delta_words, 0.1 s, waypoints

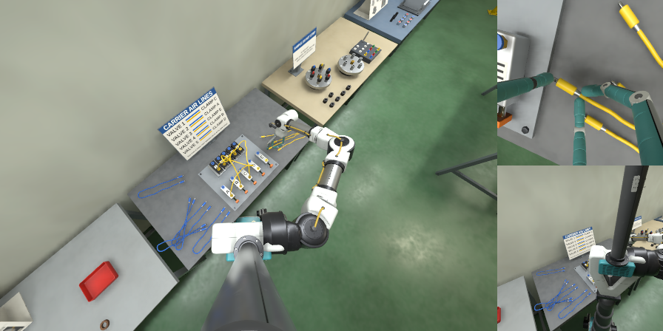R 172 1103 575, -22 96 -14, 81 26 52, 31, tips 0 -47 200, 8 4 200, -9 4 200. Base. Head -2 69. Camera 1141, 0 93 36, 100 0 0

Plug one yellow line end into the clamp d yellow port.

R left 12 down 21 away 12 cw 3 close 2t500500499i498500500m502499500 B500501500
